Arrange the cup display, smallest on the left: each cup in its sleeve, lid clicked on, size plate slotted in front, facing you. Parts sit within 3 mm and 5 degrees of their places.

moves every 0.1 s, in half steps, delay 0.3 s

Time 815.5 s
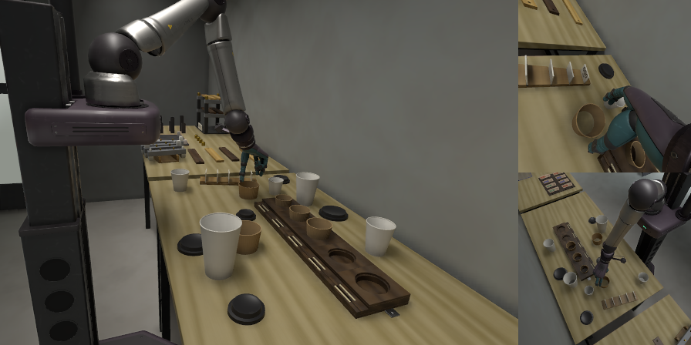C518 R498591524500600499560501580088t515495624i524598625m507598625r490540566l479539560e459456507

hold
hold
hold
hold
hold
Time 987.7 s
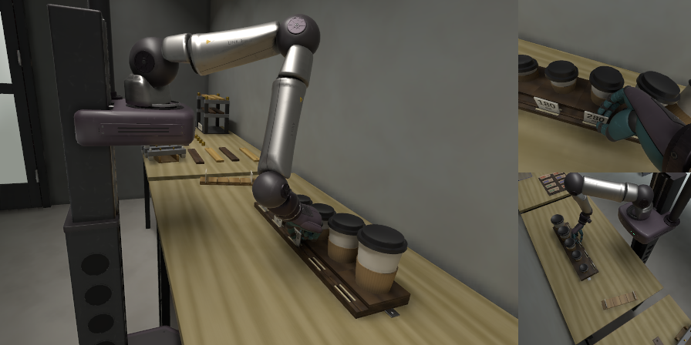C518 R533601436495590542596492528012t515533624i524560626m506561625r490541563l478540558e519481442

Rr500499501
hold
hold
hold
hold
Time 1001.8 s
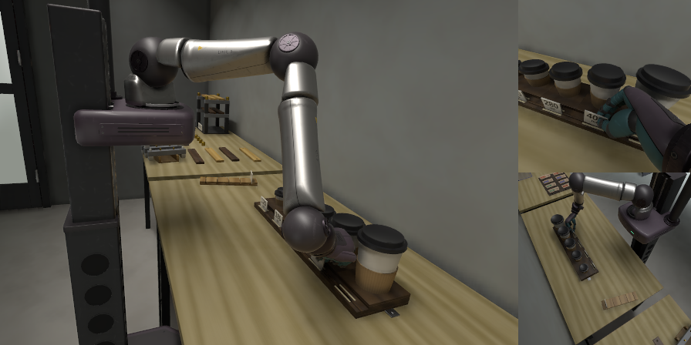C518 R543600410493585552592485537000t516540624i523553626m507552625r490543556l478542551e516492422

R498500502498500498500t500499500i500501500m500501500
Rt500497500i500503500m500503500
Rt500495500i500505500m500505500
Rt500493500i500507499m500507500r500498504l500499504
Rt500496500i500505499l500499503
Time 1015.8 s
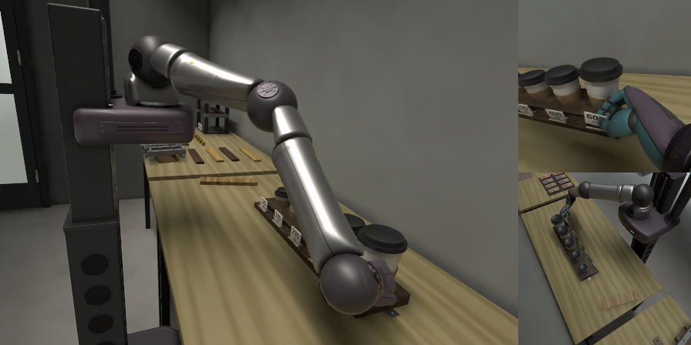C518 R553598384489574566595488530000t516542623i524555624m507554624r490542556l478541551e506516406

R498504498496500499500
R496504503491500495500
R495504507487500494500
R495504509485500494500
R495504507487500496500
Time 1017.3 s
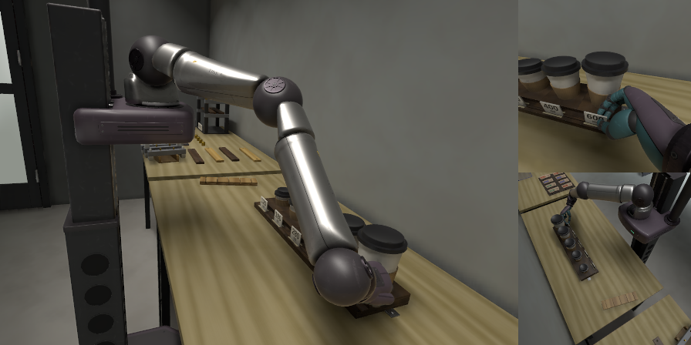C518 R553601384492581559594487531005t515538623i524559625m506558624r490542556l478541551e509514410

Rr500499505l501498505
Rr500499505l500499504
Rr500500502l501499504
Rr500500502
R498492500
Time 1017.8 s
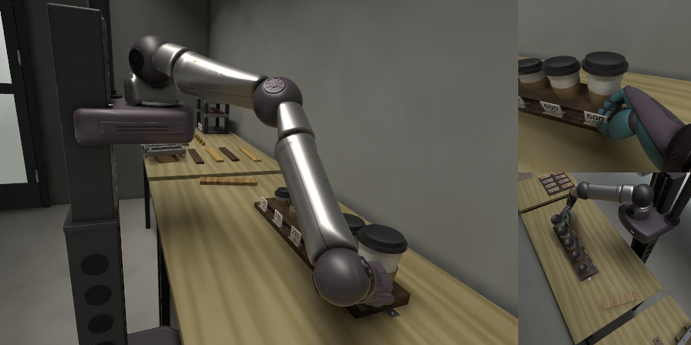C518 R553601384492581559594487531011t515534624i523560626m506560625r490540564l478539557e509514410

R498482500
R498470498
R497458496
R486450490
R469450480i500501500
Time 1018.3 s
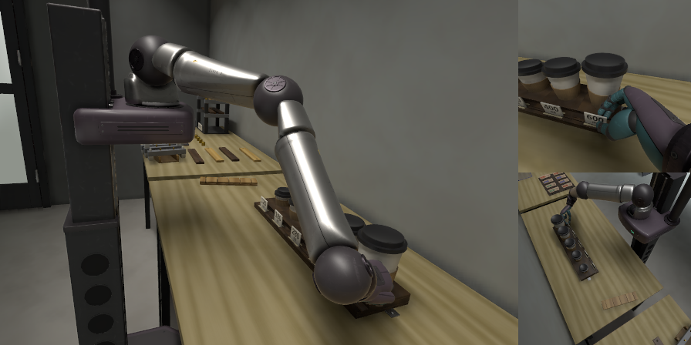C518 R553600384492581559594487531011t515534624i523560626m506560625r490540566l479539560e509513410

R440456467
R412464455e489478481
R395474451t500488500i500511500m500512500e486492476
R396486455t500476500i500522500m500522500e481496470
R414496465t500472500i500527500m500524500e482504472
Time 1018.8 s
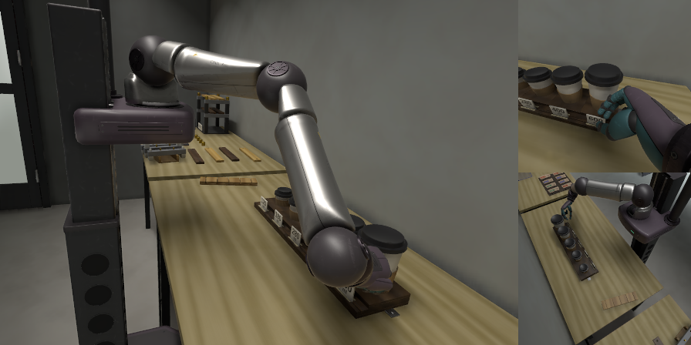C518 R548591380492581558594487531011t515534624i523560626m506560625r490540566l479539560e510507410

R437498473m500519500e482500474
R461498482e487504484
R478498491
hold
hold
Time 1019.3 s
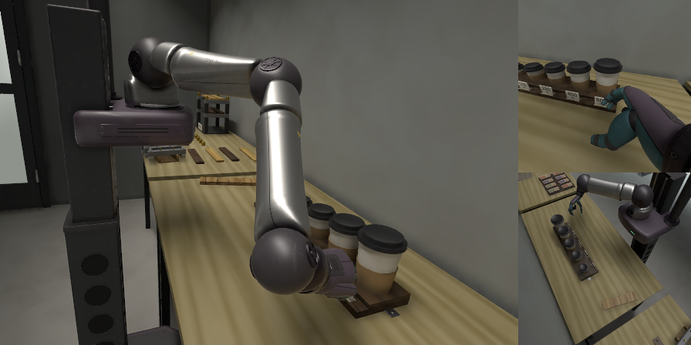C518 R530589372492581558594487531066t515506625i523588626m507586626r490540566l479539560e507506404

hold
hold
hold
hold
hold
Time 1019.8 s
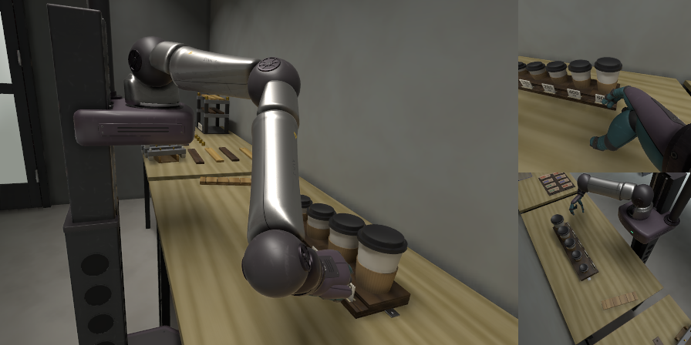C518 R529589371492581559594487531070t515504624i523589626m507589625r490540566l479539560e506506403

hold
hold
hold
hold
hold
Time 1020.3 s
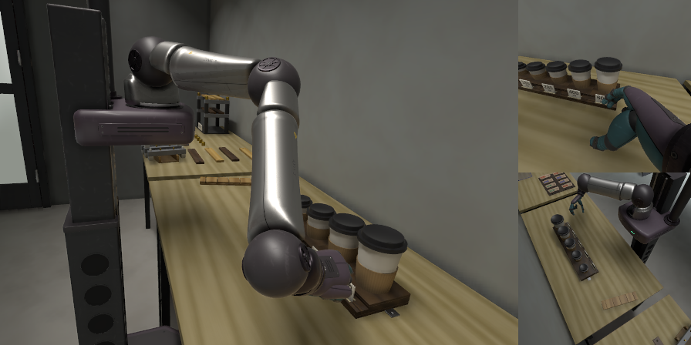C518 R529589371492581559594487531070t515504624i523589626m507589625r490540566l479539560e506506403

done
